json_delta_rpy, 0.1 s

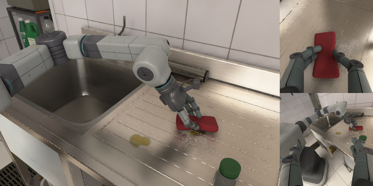R 526 -106 1124, -26 89 -37, 96 18 -23, 126, tips 0 -75 146, 12 74 147, -12 74 147. L 711 304 890, 60 -12 -79, -30 -95 -9, 31, tips 0 23 146, 12 -21 146, -12 -28 148. Camera 473 -177 1331, 11 83 -55, 99 -14 -1

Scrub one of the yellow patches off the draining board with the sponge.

{"right": {"position": {"x": -1.3, "y": -0.1, "z": 0.4}}, "left": {"position": {"x": -3.2, "y": -9.1, "z": 2.5}, "grip": 0.12}}
